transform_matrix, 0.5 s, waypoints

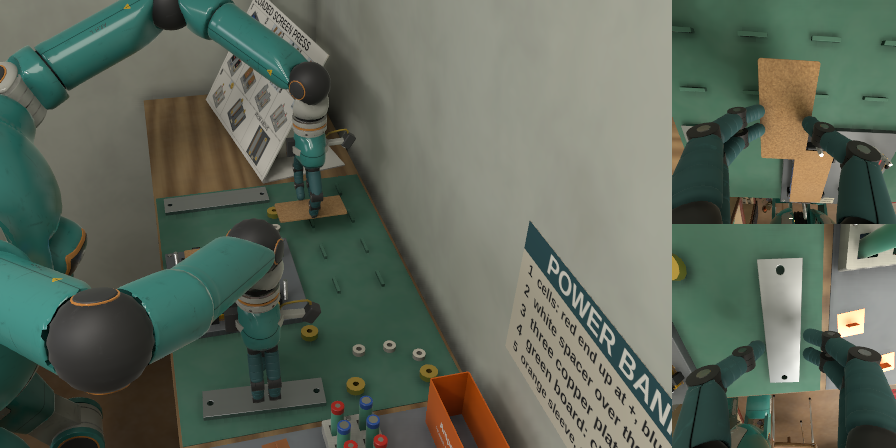R 425 -264 873, 1 0 -100, -5 -100 0, 41, tips 0 -30 145, 12 29 147, -12 29 147. L 577 120 906, 0 0 -100, 1 -100 0, 40, tips 0 29 145, 12 -29 147, -12 -29 147. Base. Camera 331 -1036 1690, 20 79 -58, 97 -24 1
right matrix: 0.999 -0.052 0.008 0.425 -0.052 -0.999 0.001 -0.264 0.008 -0.001 -1.000 0.873; gripper: 0.041; thumb: 0.000 -0.030 0.145; index: 0.012 0.029 0.147; middle: -0.012 0.029 0.147
left matrix: 1.000 0.008 0.000 0.577 0.008 -1.000 -0.002 0.120 0.000 0.002 -1.000 0.906; gripper: 0.040; thumb: 0.000 0.029 0.145; index: 0.012 -0.029 0.147; middle: -0.012 -0.029 0.147
base: 0.000 0.000 0.000

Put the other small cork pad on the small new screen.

left matrix: 1.000 0.008 -0.002 0.452 0.008 -1.000 -0.004 -0.021 -0.002 0.004 -1.000 0.912; gripper: 0.025; thumb: 0.000 0.023 0.144; index: 0.012 -0.024 0.146; middle: -0.012 -0.025 0.146
